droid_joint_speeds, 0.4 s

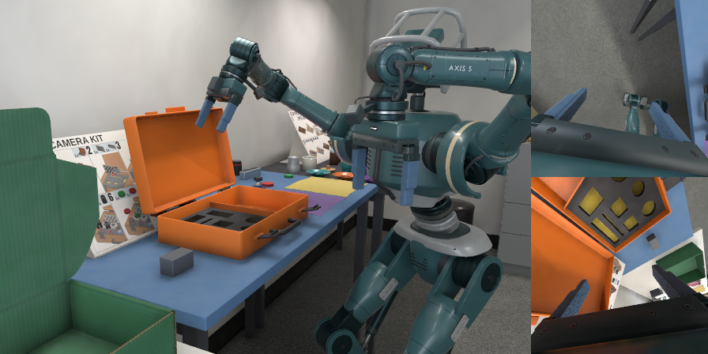R joints 125 32 -98 80 -82 85 -138, 571 -163 295, 48 4 -88, -9 100 0, 110. L joints -30 134 38 85 127 -92 21, 461 352 229, 0 0 -100, 0 -100 0, 110. Torso joints 275. Base. Camera 1001 941 417, -46 -86 -21, -88 47 1

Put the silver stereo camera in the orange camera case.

[0.11, 0.20, 0.01, 0.26, 0.06, 0.14, 0.51, 0.00, 0.00, 0.00, 0.00, 0.00, 0.00, 0.00, 0.00, 0.00, 0.000, 0.000, 0.000, 0.000]
